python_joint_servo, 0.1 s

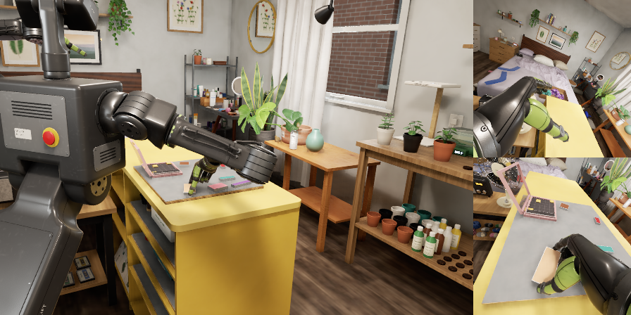R joints 34 66 -53 114 -104 42 -160, 414 -190 26, -17 37 -91, 90 43 1, 57, tips 16 -3 124, 15 94 126, 6 44 71, -10 40 63, -21 39 57. L joints 5 120 38 136 68 -77 150, 422 284 487, 84 -30 -45, -39 -91 -12, 96, tips 15 12 123, 21 -106 124, 4 -106 125, -13 -107 122, -28 -104 102. Torso joints 390. Base. Camera -744 -720 511, 92 28 -28, 31 -95 4
right.servo_j([0.600, 1.146, -0.927, 1.990, -1.810, 0.731, -2.793])
right.gripper.move(0.057)
right.move_thumb(0.016, -0.003, 0.124)
right.move_index(0.015, 0.094, 0.126)
right.move_middle(0.006, 0.044, 0.071)
right.move_ring(-0.010, 0.040, 0.063)
right.move_little(-0.021, 0.039, 0.057)
left.servo_j([0.085, 2.089, 0.655, 2.376, 1.192, -1.344, 2.616])
left.gripper.move(0.096)
left.move_thumb(0.015, 0.012, 0.123)
left.move_index(0.021, -0.106, 0.124)
left.move_middle(0.004, -0.106, 0.125)
left.move_ring(-0.013, -0.107, 0.122)
left.move_little(-0.028, -0.104, 0.102)
torso.move(0.390)
base.move(0.000, 0.000, 0.000)

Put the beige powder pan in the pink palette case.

right.servo_j([0.600, 1.145, -0.927, 1.990, -1.812, 0.729, -2.793])
right.gripper.move(0.042)
right.move_thumb(0.015, 0.017, 0.126)
right.move_index(0.016, 0.076, 0.127)
right.move_middle(0.006, 0.044, 0.068)
right.move_ring(-0.010, 0.040, 0.060)
right.move_little(-0.020, 0.039, 0.056)
